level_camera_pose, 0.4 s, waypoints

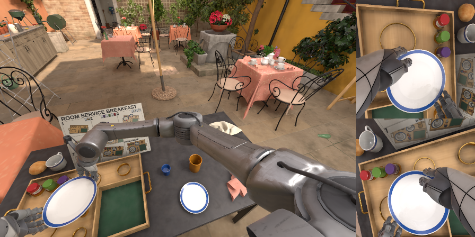R -424 550 227, -61 46 -64, 2 82 57, 39, tips 30 104 101, 28 152 109, 5 166 110, -19 156 105. L -445 547 174, 40 46 79, 54 -82 20, 39, tips 31 -105 101, 29 -155 104, 4 -166 110, -19 -156 105. Base. Head -20 41. Camera 1541, 0 66 75, 100 0 0
R394638307439546436502582557039t500500500i500500500m500500500r500500500 L389637294540546579554418520039t500500500i500500500m500500500r500500500 B500500500 E500500

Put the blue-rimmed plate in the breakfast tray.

R394637306438544435501583556038i501503496m500498502r502493507 L390637294541544580553417518024m501512512 B500506502 E501500
